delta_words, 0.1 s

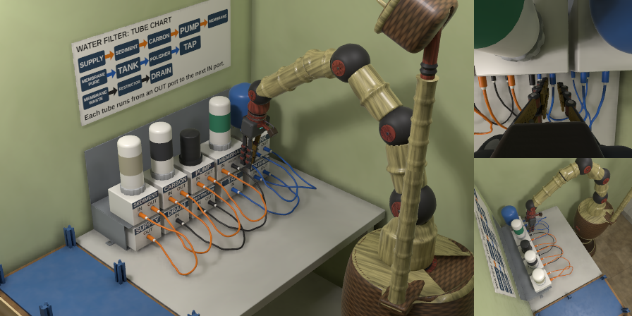R 43 1267 2177, -12 99 12, 69 0 72, 20. Camera 1418, 0 50 87, 100 0 0

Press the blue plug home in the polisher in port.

R right 1 up 6 near 1 tipaway 0 open 7
